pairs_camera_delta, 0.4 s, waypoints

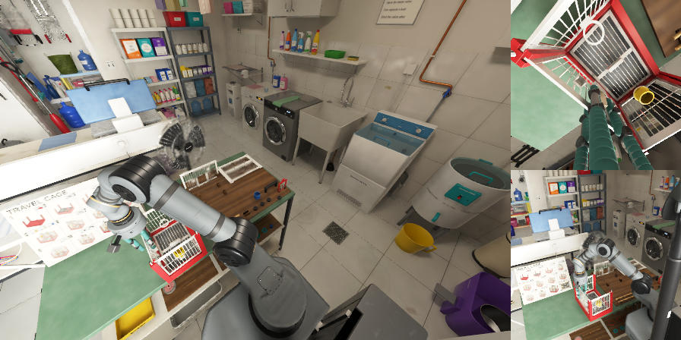R -453 313 717, 0 75 66, 75 -44 50, 35. Base. Camera 848, 0 -75 -66

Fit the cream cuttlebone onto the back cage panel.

position x=+0 y=+0 z=+0 rotation rx=+0.0 ry=+0.0 rz=+0.1 grip=+13 | base forward=+0 left=+0 turn_left=+0.0
